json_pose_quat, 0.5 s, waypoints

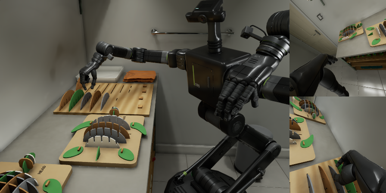R 583 -342 932, 7 3 -100, 98 18 7, 10, tips 15 29 124, 15 65 126, 7 43 74, -10 40 66, -22 39 59. L 378 471 1108, 0 0 -100, -100 0 0, 96, tips 15 12 123, 21 -106 124, 4 -106 125, -13 -107 122, -28 -104 102. Base. Camera 818 863 1362, -39 -84 -38, -90 43 -1
{"right": {"position": [0.583, -0.342, 0.932], "rotation": [0.016, 0.638, 0.769, 0.034], "gripper": 0.010, "thumb": [0.015, 0.029, 0.124], "index": [0.015, 0.065, 0.126], "middle": [0.007, 0.043, 0.074], "ring": [-0.010, 0.040, 0.066], "little": [-0.022, 0.039, 0.059]}, "left": {"position": [0.378, 0.471, 1.108], "rotation": [0.002, 0.707, -0.707, 0.000], "gripper": 0.096, "thumb": [0.015, 0.012, 0.123], "index": [0.021, -0.106, 0.124], "middle": [0.004, -0.106, 0.125], "ring": [-0.013, -0.107, 0.122], "little": [-0.028, -0.104, 0.102]}, "base": [0.000, 0.000, 0.000]}

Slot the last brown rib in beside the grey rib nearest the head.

{"right": {"position": [0.569, -0.550, 0.934], "rotation": [0.029, 0.803, 0.595, 0.027], "thumb": [0.015, 0.028, 0.124]}, "left": {"position": [0.377, 0.471, 1.110], "rotation": [0.001, 0.707, -0.707, 0.000]}}
